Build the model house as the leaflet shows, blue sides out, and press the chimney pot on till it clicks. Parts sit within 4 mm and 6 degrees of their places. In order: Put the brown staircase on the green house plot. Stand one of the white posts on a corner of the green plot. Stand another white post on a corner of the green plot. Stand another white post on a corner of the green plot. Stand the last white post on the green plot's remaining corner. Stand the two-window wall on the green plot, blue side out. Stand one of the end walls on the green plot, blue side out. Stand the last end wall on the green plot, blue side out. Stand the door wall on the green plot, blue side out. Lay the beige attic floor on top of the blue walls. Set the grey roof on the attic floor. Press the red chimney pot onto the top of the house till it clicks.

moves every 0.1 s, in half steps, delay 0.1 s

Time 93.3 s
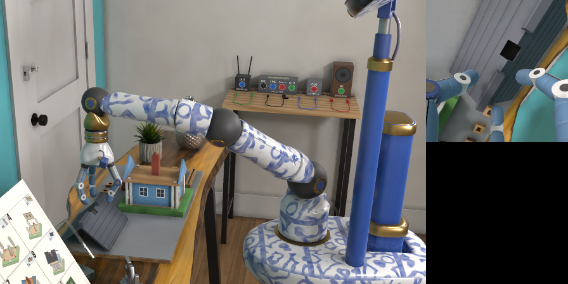C519 R430662597499599486401500511049t500469647i528516647m470517646e511612594

R503506499t500505500i495497500m504497500
Rt500501500i499500500m501499500
Rt500505498i496498498m503498498
R499500502t500501500i499499500m502499500
Rt500503499i496498499m504498499
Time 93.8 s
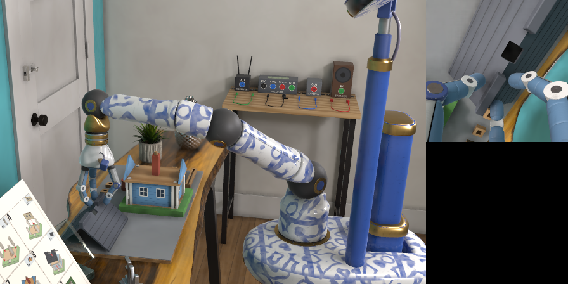C519 R431663597499599486401500511033t500476646i520512646m478512646e511612594

Rt500500501i500500501m500500501
R500500500t500504501i497498501m503498501
Ri497498501
Rt500505500i496497500m504498500
Rt500506500i495497500m505497500
Rt500506500i495497500m505497500
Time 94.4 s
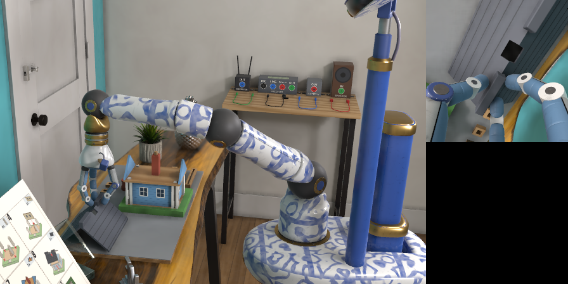C519 R431664597499599486401500511024t500481647i517510647m482510647e511612594

Rt500503500i495497500m504498500
Rt500500499i500500499m505497499
Rm505496500
Rm505496500
Rm505496500
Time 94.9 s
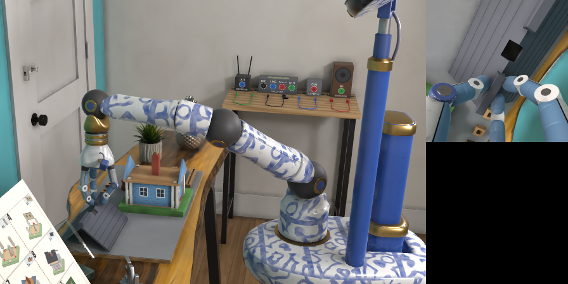C519 R431664597499599486401500511017t500482647i514509647m488508647e511612594

R500502500m506495499
Rm506495499
Rt500502499m505495498
Rt500514494i486491492m515489489
Rt500524487i473484481m527482476
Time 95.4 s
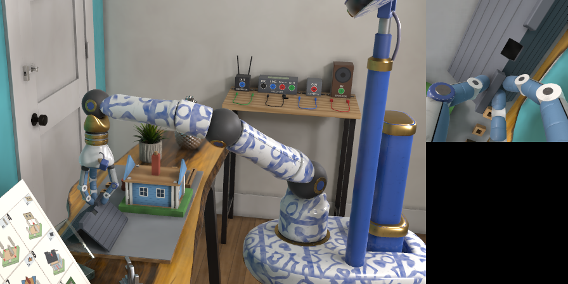C519 R430664597499599487401500511015t500481647i514509646m493507648e511612594

R500498500t500531480i468481472m531478467
R502486501500502500500i473483476m528479470
R502470501500506500500i472483475m529479469e499498504
R505444504500516500500e498492510
R510422508500526500500t500529482e504480517
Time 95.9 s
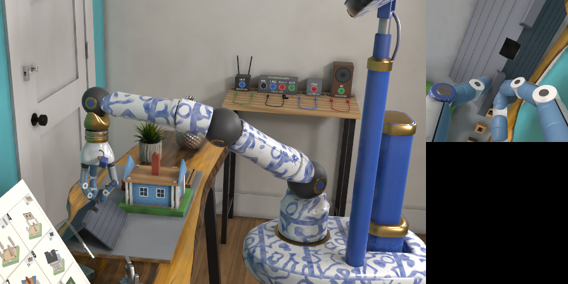C519 R431661597499599487401501513005t500484646i508506643m498506644e511612594

R520408514500538500500e514470518
R531404520498548499500e523464513
R544410530498554499500e537458503
R554420538500558500500
R564432546500562500500
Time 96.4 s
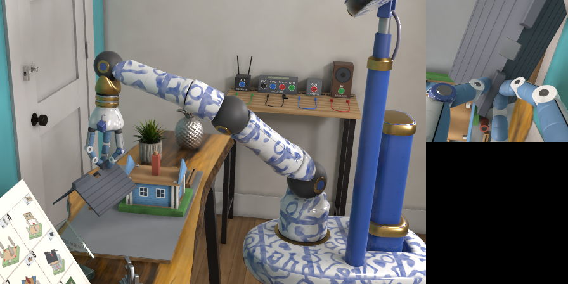C519 R438637602494599488413501549005t500485646i508506643m498506644e517603597

R571442550500566500500
R576454552501566498500e565464482
R579466556501566498500e563472479
R583480557503562499500e564478477
R586492560503560499500e561486474
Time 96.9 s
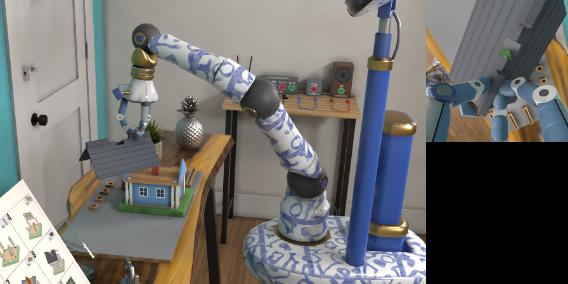C519 R457623616488599492458502591005t500485646i508506643m498506644e534592593

R581512556501556498500e551496468
R573534551501548498500e538506461
R550552536503536499500
R527558519503524499500
R512546509501514498500
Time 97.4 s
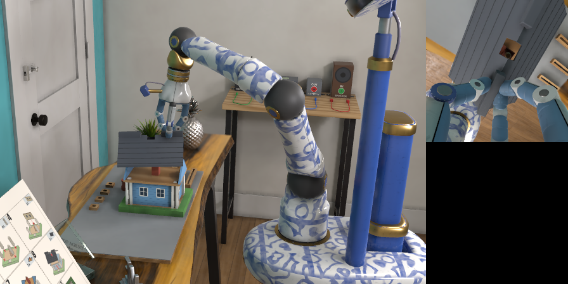C519 R477629630487599498505503600005t500485646i508506643m498506644e547591585

R505528504501506498500
R502514501503502499500
hold
hold
hold
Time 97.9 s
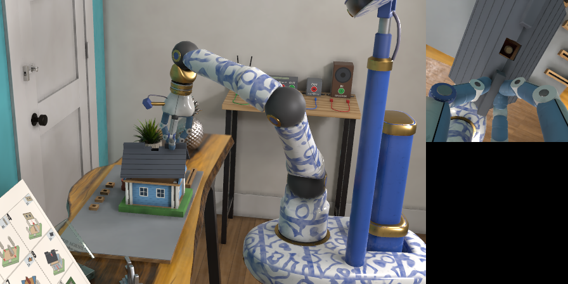C519 R478636631488599500512502599005t500485646i508506643m498506644e547593581

R501504498499506504500
R503508497497510507500
R504508495498510506500
R503508497499508504500
R501508498
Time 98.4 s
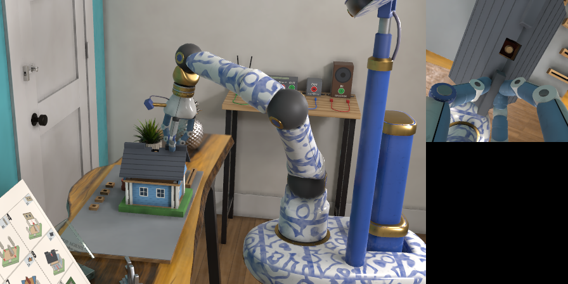C519 R478638630484599499517504598005t500485646i508506643m498506644e549594579

R502510501
R500512500
R500512500
R500512500
R500512500
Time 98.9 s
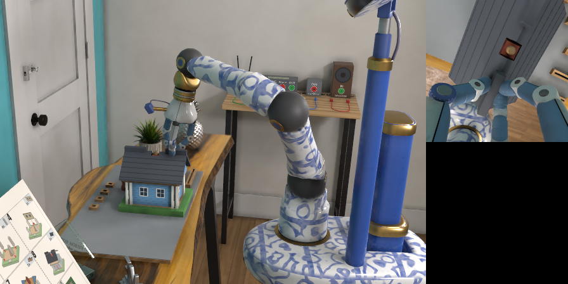C519 R478641630484599499519504598005t500485646i508506643m498506644e549595578

R500510500
R500508500
hold
R500502500
hold
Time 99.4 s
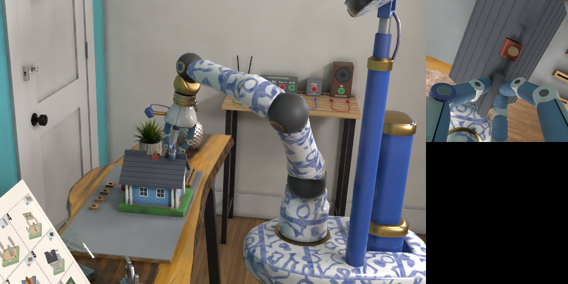C519 R478644630484599499519504598005t500485646i508506643m498506644e549596577

Rm528478470
Rt500522487i478486483m523483479
R500502500t500508496i492495495m509493494
Rt500499500i500500501m499500500
Rt500499500i501501500m499500500
R500500500t500499500i501501500m498501500
R500498500t500498499i501501499
R500492500t500495500i505502500m493502500
R500482500t500487500i512506501m480507500
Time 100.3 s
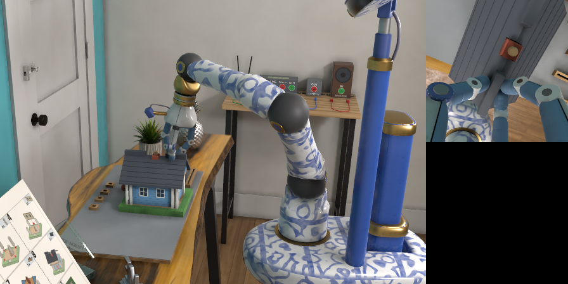C519 R478643630483599499519504598012t500481646i511508644m495509645e549596577

R499472502t500490501i511505502m476508500
R493450506500498500500t500495500i509504502m484505501
R482434513501496498500m494501501
R455450530500492494500t500501500i503501501
R425476545501490492500e423490569
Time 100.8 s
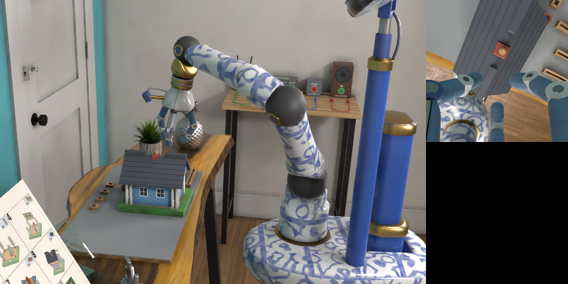C519 R476631632485599500517503599041t500471646i523513646m474515646e547593582

R413500555501488492500e407506570
R416520554501484492500m501500500e406520567
R418534552501484492500e407532565
R417544550498484493500e411542565
R425556546498486493500
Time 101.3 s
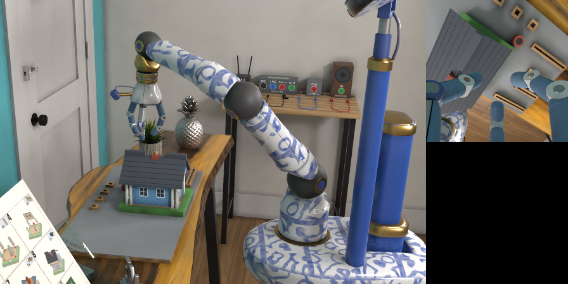C519 R454634646494600499504501600040t500472646i524514646m476514646e523596601

R435566542500486494500
R453566529500490496500
R470562518499494497500
R486546510500496500500
R497528503
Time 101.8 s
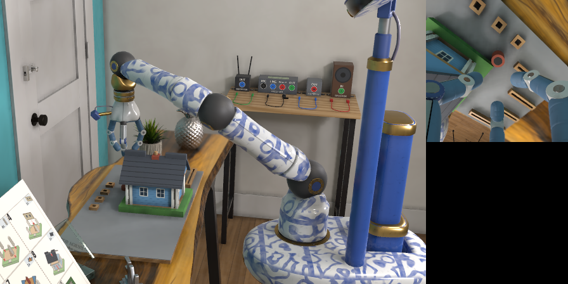C519 R440650654500600498494502600040t500472646i524514646m476514646e507607613

R500514500
hold
R500500500
hold
R500500500
R500512500
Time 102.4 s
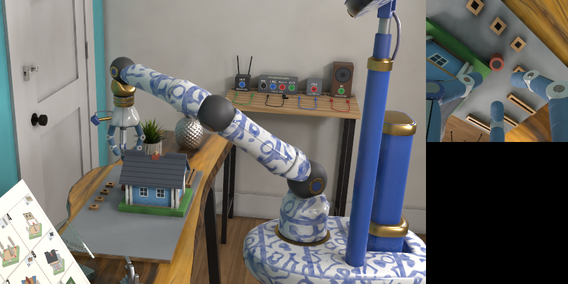C519 R440653654500600499494501600040t500472646i524514646m476514646e507608612

R500528500
R503550499e494516476
R503568499
R501578498
R500572500
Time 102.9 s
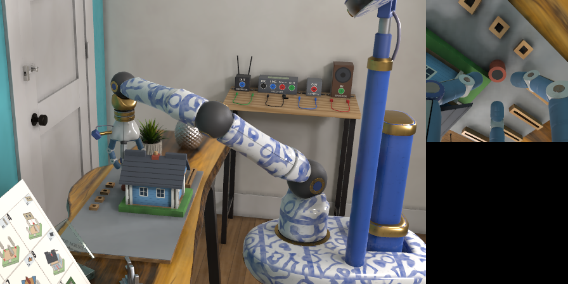C519 R440666654500600498494502600040t500472646i524514646m476514646e506611608

R500554500
R502534501
R502516501
R500504500
hold
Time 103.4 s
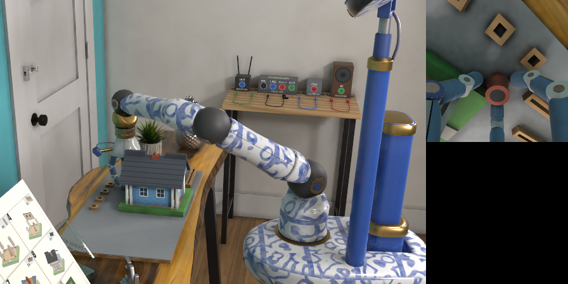C519 R440677654500600498494502600040t500472646i524514646m476514646e504614605

hold
Rt500502500i498499500m501499500
Rt500505500i496498500m503498500
hold
Rt500505500i496498500m503498500
Rt500504500i496498500m503498500
Rt500504500i496498500m503498500
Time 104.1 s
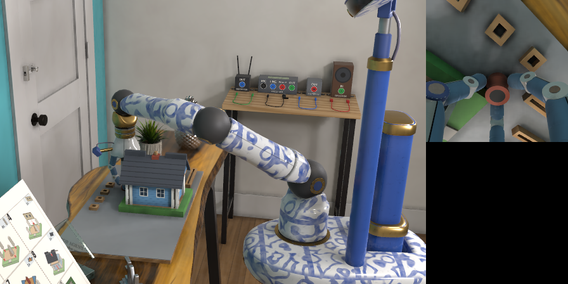C519 R440677654500600498494502600031t500478646i520511646m479512646e504614605

Rt500504500i496498500m503498500
Rt500504500i496497500m503498500
Rt500505500i496497500m503498500
R499500502t500499500i500499500m501499500
Rt500511495i486492492m513492493
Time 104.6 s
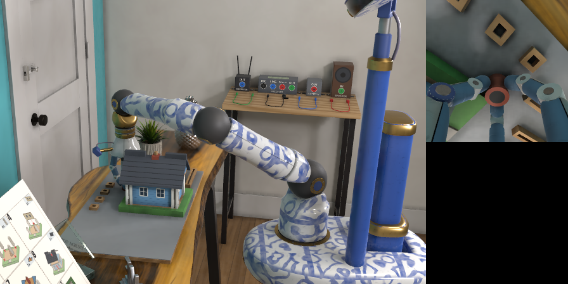C519 R440677654500600498494502600022t500482647i516510647m482510647e504614605

R500500500t500522487i473484480m526485482
R500496500t500530481i465480470m534481472
R500484500t500526484i469481475m531483477
R500468500t500520489i476485483m525487484
R500440500t500519490i476485484m524487485e507486509
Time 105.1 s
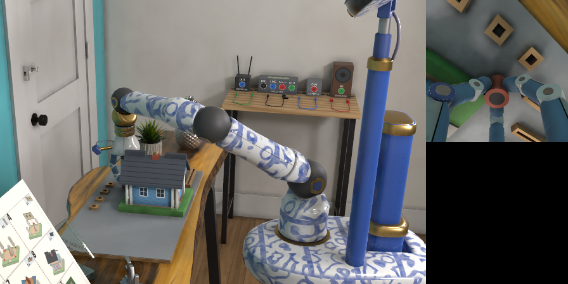C519 R440674654500600498494502600018t500484645i514509645m484509645e504614605

R502414501e509480516
R503398497t500521488i474484482m526486483e512474524
R507394492t500524486i471483478m529484480e514472526
R516394485t500526483i468481474m532482476e520470520
R529400475t500527483i467480473m533481475e528468506
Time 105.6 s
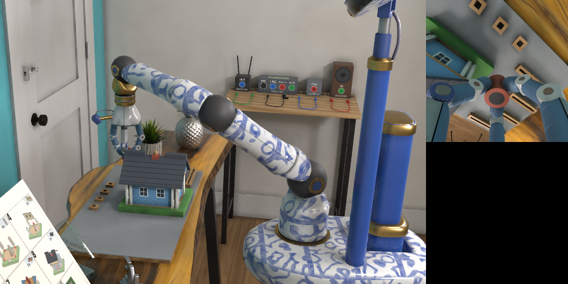C519 R442649653499600499494501600018t500484646i514509645m484509645e507607610

R546412458
R557430445e561450468
R570450434e580446458
R573470431
R566494437
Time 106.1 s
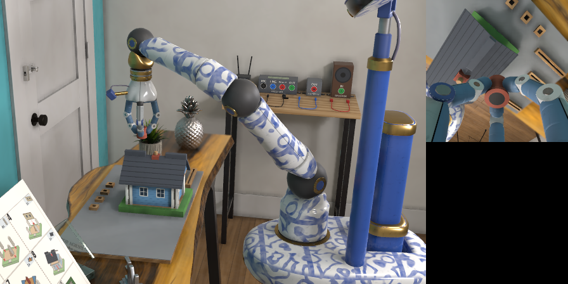C519 R457630639499600498494501600018t500484645i514509645m484509645e522595605

R553514450
R532524472
R511524489
R501514498t500525485i470482476m531483477
R500504500t500519489i476485483m525487484
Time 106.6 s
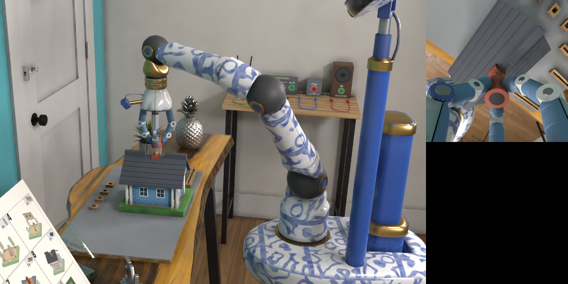C519 R466634630500600498494502600018t500484645i514509645m484509645e536590595

Rt500519490i476485484m525487485
hold
hold
R498508499
R496514499498500499500
R499516497
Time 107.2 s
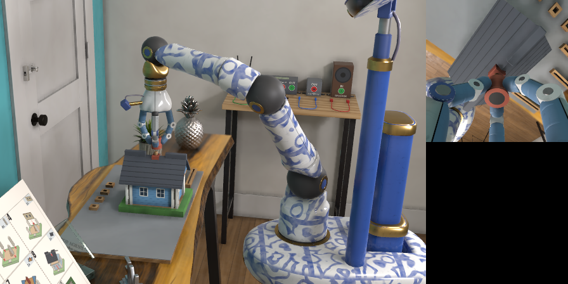C519 R466635630500600498494502600019t500484646i514509646m484509645e536590595

R500512500
R500510500
R500510500
R500512500
R500512500
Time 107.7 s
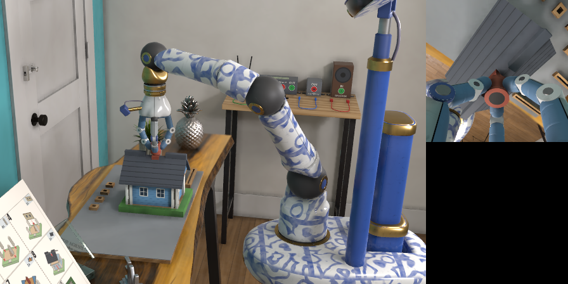C519 R466638630500600497494503600019t500484646i514509646m484509645e536591594

R500514500t500521488i474485482m526486483
R498520499t500523486i471483478m529484479
R498524499t500526484i468481474m532482476
R498528499t500527483i467480473m533481475
Ri467481473
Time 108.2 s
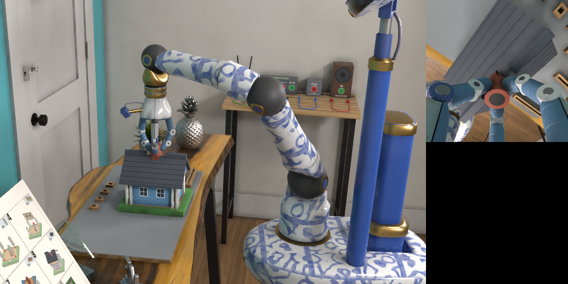C519 R466640630500600498494502600018t500484645i514508645m484509644e536591594

R498524499
R498516499
R498508499e498504495
R497502501
R500498500
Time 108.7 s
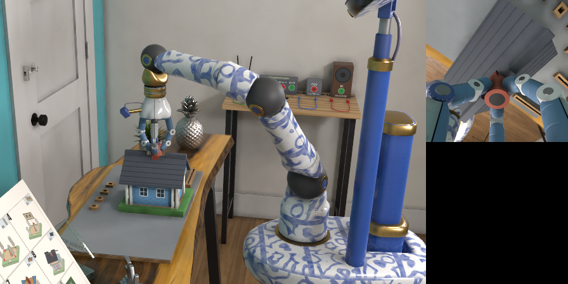C519 R466639630500600498494502600018t500484645i514508645m484509644e536591594

R500494500
R500492500t500525485i470482476m531483477
Rt500521488i474484481m527485482
Rt500519490i476485484m525487485
hold
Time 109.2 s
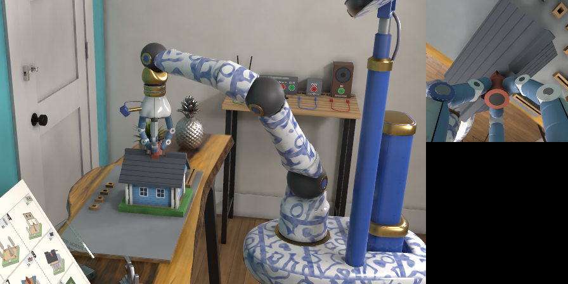C519 R466638630500600497494503600018t500484645i514509645m483509645e536591594

hold
R500502500
R500506500
Rt500521488i474484481m526486482
R500502500t500520489i475484483m525486484
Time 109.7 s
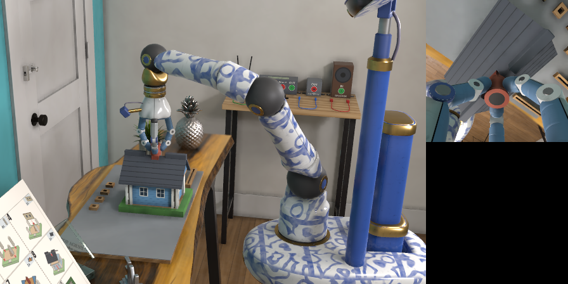C519 R466639630500600497494503600018t500484645i514509646m483509645e536591594

Ri476485483
Ri474484482m526486483
Rt500517491i479487486m522488487
Rt500506497i492495496m508496496
Rt500499500i501500500m499500500
Rt500499500i501501500m499501500
Rt500498500i501501500m499501500
R500498500t500498500i501501500m499501500
R500492500t500494500i506503500m495503500
R500482500t500490500i510505500m491506500
R502470501t500491501m492505501
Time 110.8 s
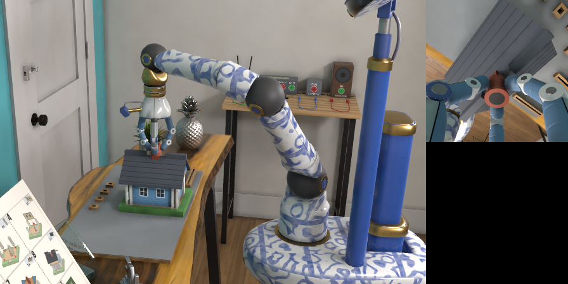C519 R465639630500600497494503600026t500479646i517510646m480511645e536591594

R510446502500500506500m496502501
R523428500501500515500m500500501e546476502
R548436499501500530500t500499500e585478472
R565456497501500543500e620488447
R577468499501500548500e627506435
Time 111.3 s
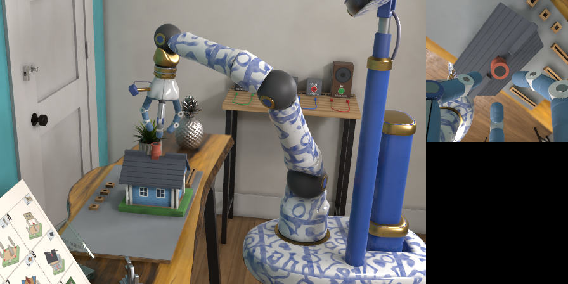C519 R470625630487599498494501600044t500471647i526515646m474515647e546586593

R587474503501500548500e620528426
R582480499502500541500
R561488497502500524500
R534496500
R512500502500500500500
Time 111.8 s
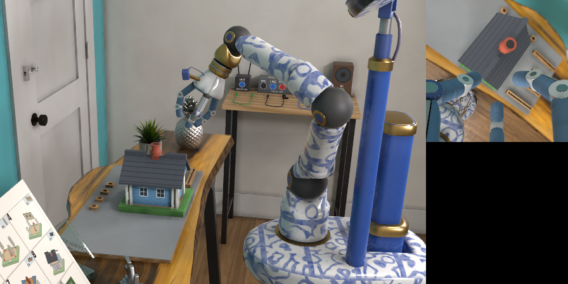C519 R490618629450587498494499600044t500470647i526515646m474515647e574592577

hold
hold
R500500500
hold
hold
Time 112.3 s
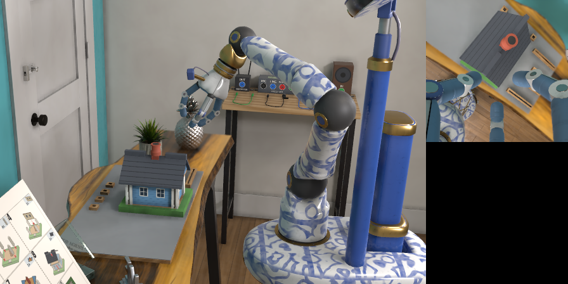C519 R491618630450587498494499600044t500470647i526515646m474515647e575593576

hold
hold
hold
hold
hold
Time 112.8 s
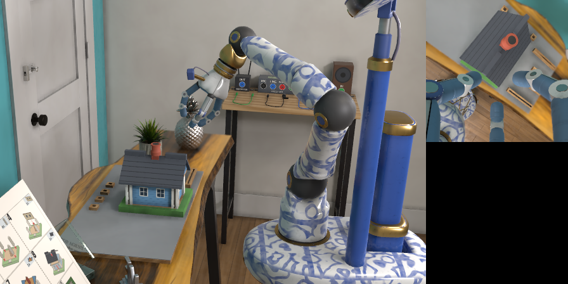C519 R491618630450587498494499600044t500470647i526515646m474515647e575593576

hold
hold
hold
hold
hold
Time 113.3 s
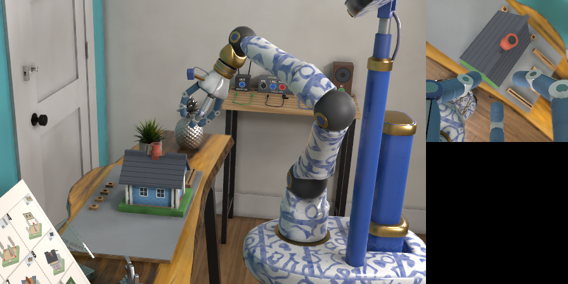C519 R491618630450587498494499600044t500470647i526515646m474515647e575593576

done
